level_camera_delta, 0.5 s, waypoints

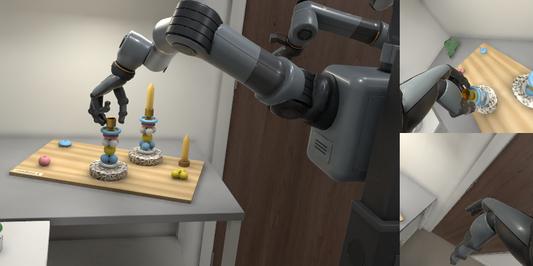R 272 290 1481, 0 100 0, -23 0 97, 96, tips 17 -13 122, 29 106 123, 6 107 125, -18 107 121. L -205 401 1277, 21 98 -5, 95 -22 -21, 35, tips 17 -21 123, 26 -73 125, 6 -73 124, -13 -40 66. Base. Camera 1382, 3 31 95, 99 -11 0

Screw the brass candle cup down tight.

R500500500t500500500 L498500500498377502501t500500500i500500500m500500500r500500500
